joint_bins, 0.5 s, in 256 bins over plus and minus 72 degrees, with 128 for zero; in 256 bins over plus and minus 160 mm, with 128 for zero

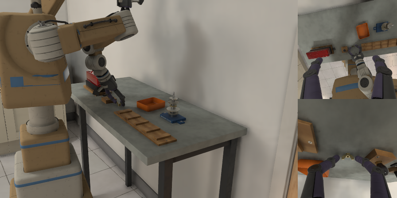R joints 103 -16 -111 109 -71 -27 103, 344 31 19, 46 18 -87, -37 93 0, 39, tips 0 -28 146, 0 27 147. L joints 156 -14 -143 65 -50 83 -101, 401 82 345, 0 0 -100, 0 -100 0, 126, tips 0 75 146, 0 -74 147. Torso joints 445. Base. Camera -38 -1162 437, 39 87 -31, 91 -41 1

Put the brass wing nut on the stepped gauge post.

128 128 128 128 128 128 128 58 128 132 128 128 124 128 128 128 128 128 128 128 128 255 128 128 128 128 128 128 128 128 128 128
